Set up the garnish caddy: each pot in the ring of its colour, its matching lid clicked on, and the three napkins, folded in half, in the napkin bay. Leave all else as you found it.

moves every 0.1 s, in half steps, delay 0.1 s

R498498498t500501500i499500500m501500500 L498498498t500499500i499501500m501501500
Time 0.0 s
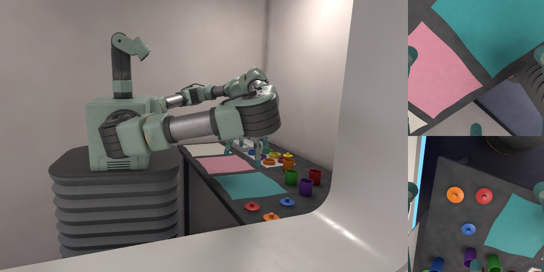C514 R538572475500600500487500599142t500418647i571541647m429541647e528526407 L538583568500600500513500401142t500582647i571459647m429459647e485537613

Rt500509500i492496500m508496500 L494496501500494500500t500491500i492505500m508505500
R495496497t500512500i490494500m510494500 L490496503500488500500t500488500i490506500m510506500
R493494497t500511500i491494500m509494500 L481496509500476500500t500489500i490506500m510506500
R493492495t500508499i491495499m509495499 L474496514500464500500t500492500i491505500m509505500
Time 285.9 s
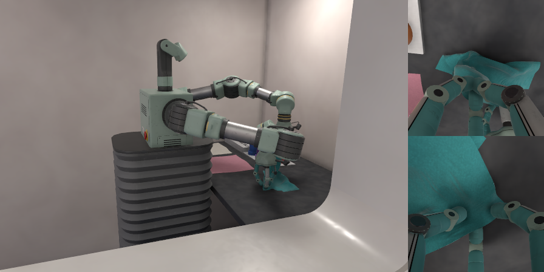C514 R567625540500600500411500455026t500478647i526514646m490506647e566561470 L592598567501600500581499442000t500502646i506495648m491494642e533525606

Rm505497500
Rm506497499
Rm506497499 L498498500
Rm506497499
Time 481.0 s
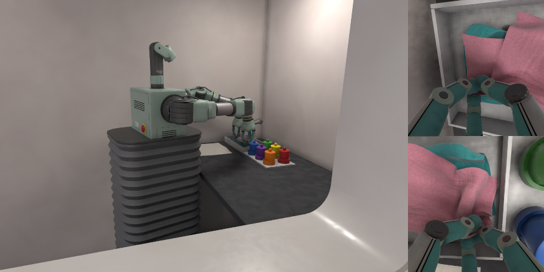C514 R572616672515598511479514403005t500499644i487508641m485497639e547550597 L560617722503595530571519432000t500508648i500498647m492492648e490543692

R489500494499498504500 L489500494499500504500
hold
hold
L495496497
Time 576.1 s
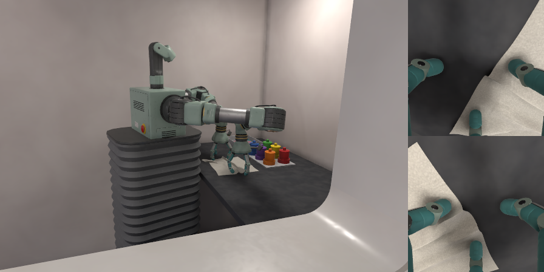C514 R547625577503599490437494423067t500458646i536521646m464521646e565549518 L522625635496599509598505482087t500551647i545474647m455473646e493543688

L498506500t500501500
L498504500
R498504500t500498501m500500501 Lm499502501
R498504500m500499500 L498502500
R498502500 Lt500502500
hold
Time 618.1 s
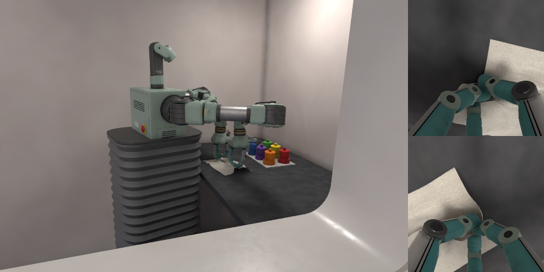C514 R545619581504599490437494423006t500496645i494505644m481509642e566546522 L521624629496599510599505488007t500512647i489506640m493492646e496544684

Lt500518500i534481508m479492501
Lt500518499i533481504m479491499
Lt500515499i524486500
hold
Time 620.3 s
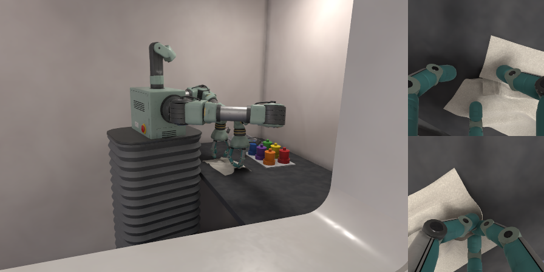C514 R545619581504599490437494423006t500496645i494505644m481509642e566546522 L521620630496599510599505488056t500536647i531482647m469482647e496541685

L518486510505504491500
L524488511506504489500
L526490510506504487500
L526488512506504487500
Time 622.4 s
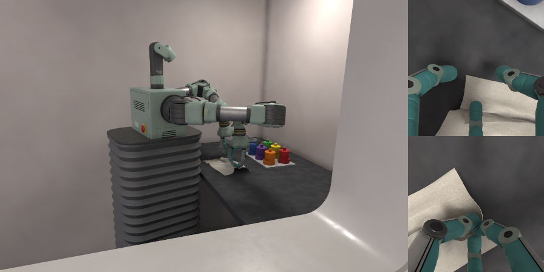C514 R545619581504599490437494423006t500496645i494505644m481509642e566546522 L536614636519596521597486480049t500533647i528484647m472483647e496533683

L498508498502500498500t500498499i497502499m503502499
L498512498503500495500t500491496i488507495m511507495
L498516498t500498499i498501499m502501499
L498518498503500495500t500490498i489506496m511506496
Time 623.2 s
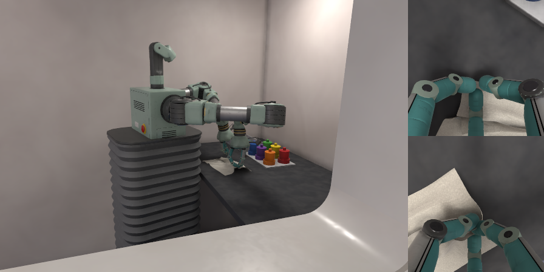C514 R545619581504599490437494423006t500496645i494505644m481509642e566546522 L536619635522595524596482480010t500516644i510494642m490494642e498536681

L498514498501500496500
L498510498502500498500
L498506500502500498500
hold
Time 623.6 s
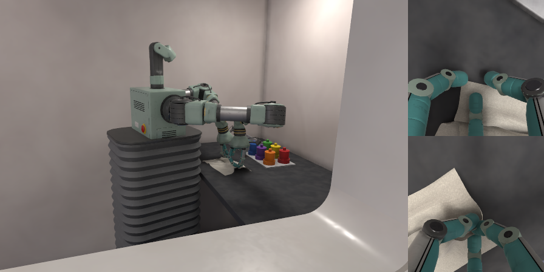C514 R545619581503599490437494423006t500496645i494505644m481509642e566546522 L536622635524594525596481480025t500520646i518490646m483490646e498538680

L498500500
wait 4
L498500500
hold
L498502502
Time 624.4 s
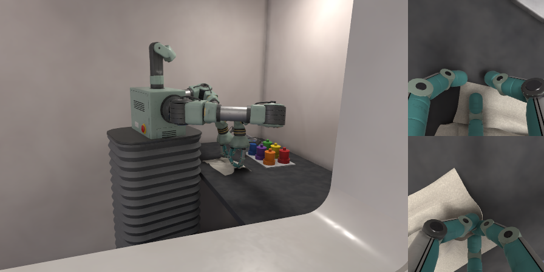C514 R545619581504599490437494423006t500496645i494505644m481509642e566546522 L536622635524594525596481480025t500521646i518490646m482490646e499538680

hold
L498502502
hold
L498502502
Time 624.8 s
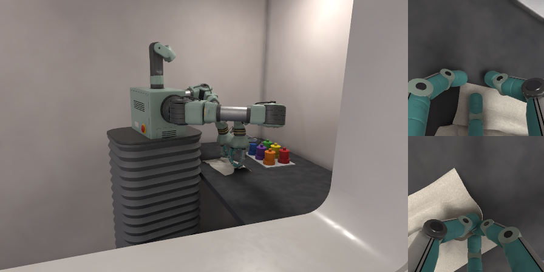C514 R545619581504599490437494423006t500496645i494505644m481509642e566546522 L536623635524594525596481480025t500521646i518490646m482490646e499539680

hold
hold
L498500500
L498502500
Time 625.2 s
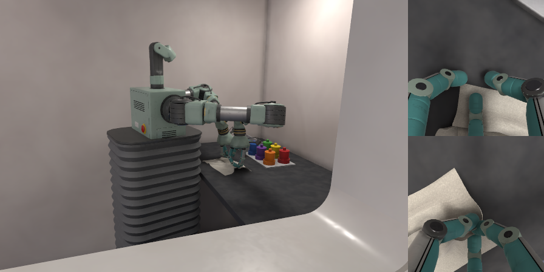C514 R545619581504599490437494423006t500496645i494505644m481509642e566546522 L537623635524594525596481480025t500521646i518490646m482490646e499539680

hold
hold
L496498501
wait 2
L500498502m499500501
L505498503
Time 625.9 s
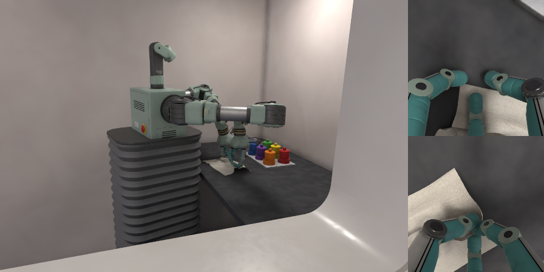C514 R545619581503599490437494423006t500496645i494505644m481509642e566546522 L537624635524594525596481480025t500521646i518490646m483490646e499539680

L511500504
L515500504
L515498504m498500500
L514498502
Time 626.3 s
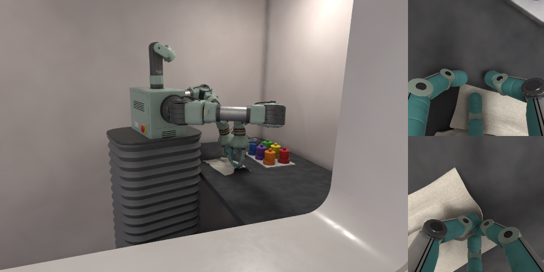C514 R545619581504599490437494423006t500496645i494505644m481509642e566546522 L538624636524594525596481480025t500521646i518490646m483489647e499540679

L514496502
L514496502m498501501
L514498502
L512498502
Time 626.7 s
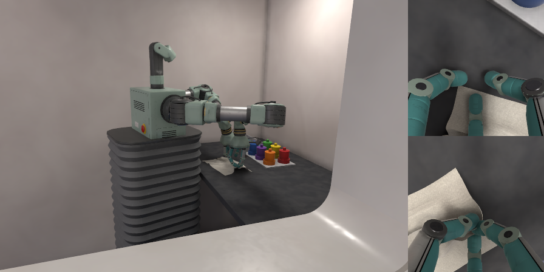C514 R545619581503599490437494423006t500496645i494505644m481509642e566546522 L541624636524594525596481480026t500521646i518490646m481489647e499540679

L515500504
L515500504m499502500
L515498504
L512498502
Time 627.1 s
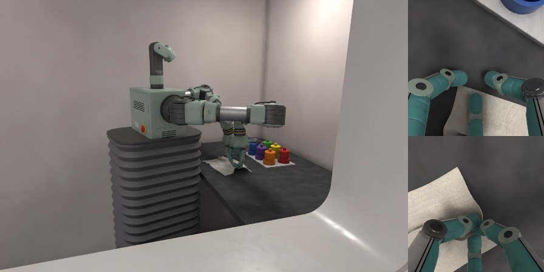C514 R545619581504599490437494423006t500496645i494505644m481509642e566546522 L544624636524594525596481480026t500521646i518490646m481489647e500540678

L512496502
L512496502
L515496504m500501500
L515498504m501500500
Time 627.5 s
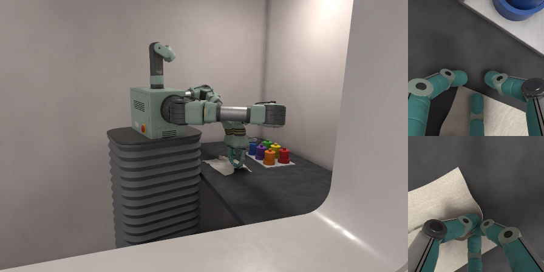C514 R545619581503599490437494423006t500496645i494505644m481509642e566546522 L546624637524594525596481480026t500521646i518490646m481491647e500540678

L515500504m501499500
L515500504
L513502504
L513502504
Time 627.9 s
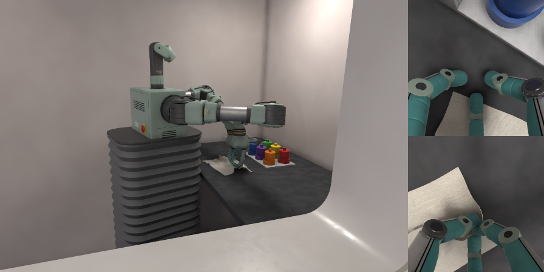C514 R545619581504599490437494423006t500496645i494505644m481509642e566546522 L549624637524594525596481480026t500521646i518490646m482490647e500541677

L513502504
L515500504
L515498504
L515498504
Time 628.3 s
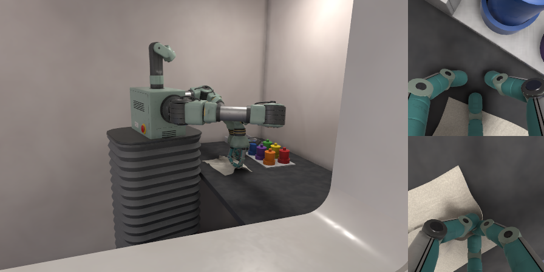C514 R545619581504599490437494423006t500496645i494505644m481509642e566546522 L552624638524594525596481480025t500521646i518490646m483489646e501541676

L514496502
L514496502m498500501
L514496502
L512496502
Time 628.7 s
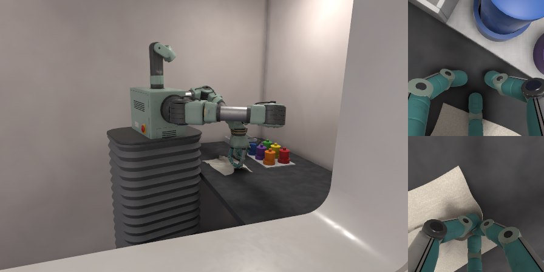C514 R545619581503599490437494423006t500496645i494505644m481509642e566546522 L555624638524594525596481480025t500521646i518490646m482489646e501541675

L513498504m498501501
L513500504
L511500504
hold
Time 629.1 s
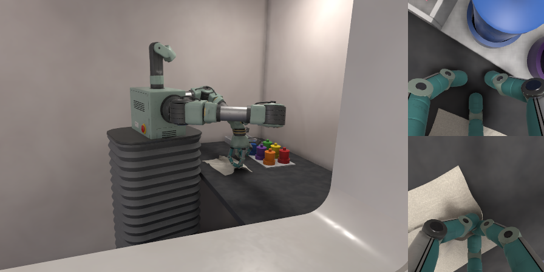C514 R545619581504599490437494423006t500496645i494505644m481509642e566546522 L557624638524594525596481480026t500521646i518490646m482489647e502542674

L502500502
hold
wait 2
L496494501t500509500i508496500m489496500
L494490501t500513500i511494500m484493499
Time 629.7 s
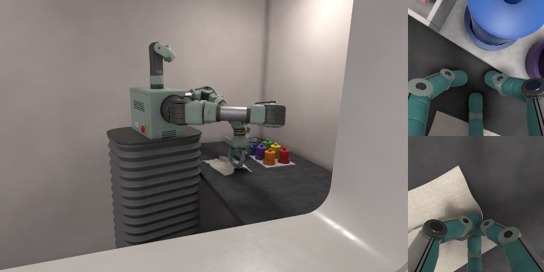C514 R545619581504599490437494423006t500496645i494505644m481509642e566546522 L558624638524594525596481480026t500521646i518490646m482489647e502542674

L488484500m482492499
L484476498m486492500
L477470497m491494500
L471468496500500502500i501499500m502499501
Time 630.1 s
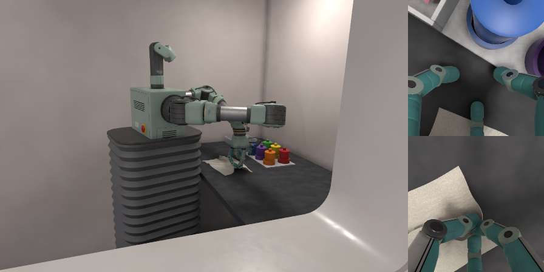C514 R545619581503599490437494423006t500496645i494505644m481509642e566546522 L557622638524594525596481480053t500533646i528484647m466483646e502540675

L463474495497500505500m506502500
L459482494495500509500
L454490493494500511500m505502500
L454494491494500511500
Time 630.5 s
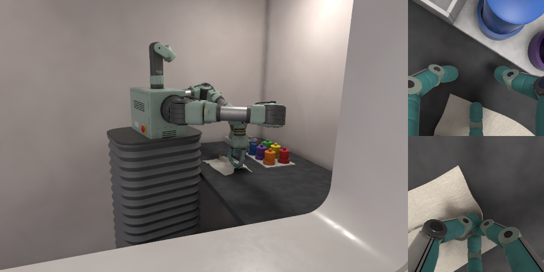C514 R545619581504599490437494423006t500496645i494505644m481509642e566546522 L552618638522594524596483480053t500534646i529483647m468482646e500537677

L452496491494500511500
L452496491494500511500
L452496491494500513500
L452496491494500513500
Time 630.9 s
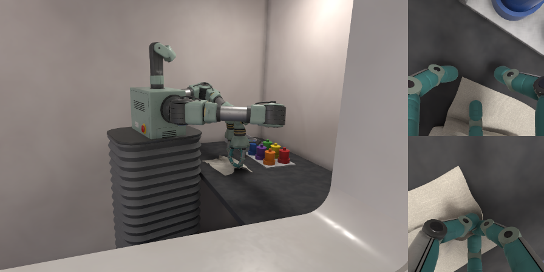C514 R545619581503599490437494423006t500496645i494505644m481509642e566546522 L545618636516596521597488480051t500534646i529483647m471483646e499536679

L454496493494500513500
L454496491494500511500
L454498491494500511500
L452498491494500511500
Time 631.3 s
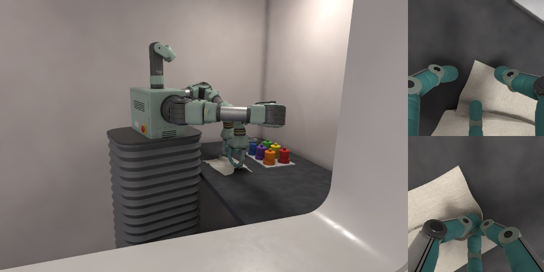C514 R545619581503599490437494423006t500496645i494505644m481509642e566546522 L537617634509598517598494480051t500534646i529483647m471483646e498536681

L452498493494500513500
L454496493494500513500
L458496492494500511500
L462496491495500509500
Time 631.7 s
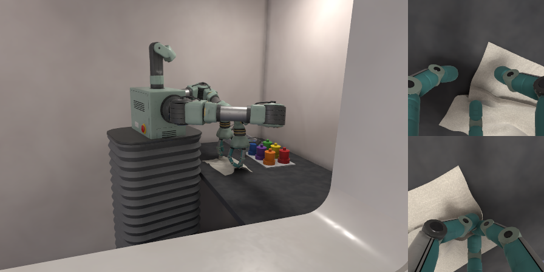C514 R545619581503599490437494423006t500496645i494505644m481509642e566546522 L529617633502599514598501481051t500534646i529483647m471483646e496537683

L471496494495500507500
L477498495
L486498498
hold
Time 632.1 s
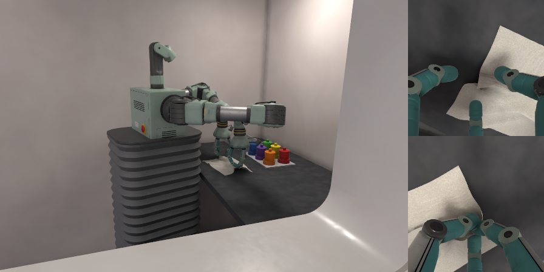C514 R545619581504599490437494423006t500496645i494505644m481509642e566546522 L524617632498599511598504480051t500534646i529483647m471483646e495538685

L496498501500500502500
hold
hold
hold
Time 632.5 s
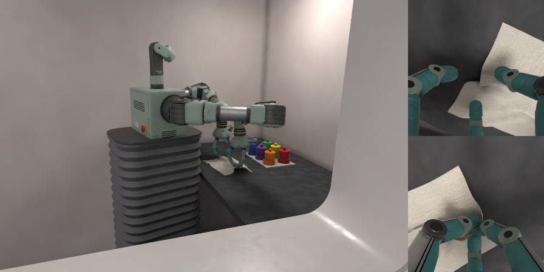C514 R545619581504599490437494423006t500496645i494505644m481509642e566546522 L524617632497599511598505480051t500534646i529483647m471483646e495538685

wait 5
L498498498500498498500t500492500i496502500m504502500
L497498496500496498500t500491500
L497500494498496498500t500496500i496502500m504502500
L497500494498496500500t500496500i496502500m503503500
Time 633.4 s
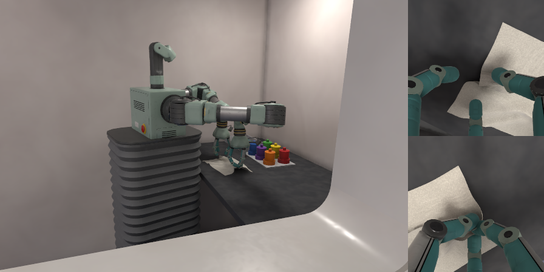C514 R545619581504599490437494423006t500496645i494505644m481509642e566546522 L524617631497599511598505481044t500528646i527485647m474484646e495538685

L497502494498494500500i496502500m503503500
L497500492i496502500m503502500
L497500492500494500500t500498499i496502499m504502499
L497500492t500493497i491506496m509505496
